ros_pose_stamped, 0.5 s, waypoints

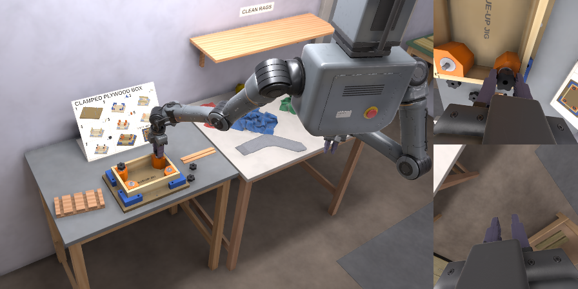R 231 -180 228, 0 0 -100, -23 -97 0, 22. L 439 571 111, 0 0 -100, 94 35 0, 33. Base. Camera -1039 721 1420, 74 -21 -64, -21 -97 8
right_pose: {position: {x: 0.2306, y: -0.1800, z: 0.2281}, orientation: {x: -0.993, y: 0.114, z: -0.002, w: 0.001}}
right_gripper: {position: 0.0222}
left_pose: {position: {x: 0.4385, y: 0.5710, z: 0.1108}, orientation: {x: 0.568, y: 0.823, z: 0.000, w: 0.000}}
left_gripper: {position: 0.0328}
base: {forward: 0.0000, left: 0.0000, turn_left: 0.000}

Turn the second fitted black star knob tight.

right_pose: {position: {x: 0.2309, y: -0.1802, z: 0.2278}, orientation: {x: -0.993, y: 0.114, z: -0.002, w: 0.000}}
left_pose: {position: {x: 0.4388, y: 0.5711, z: 0.1107}, orientation: {x: 0.932, y: 0.363, z: 0.000, w: 0.000}}
left_gripper: {position: 0.0233}
base: {forward: 0.0001, left: 0.0002, turn_left: 0.000}
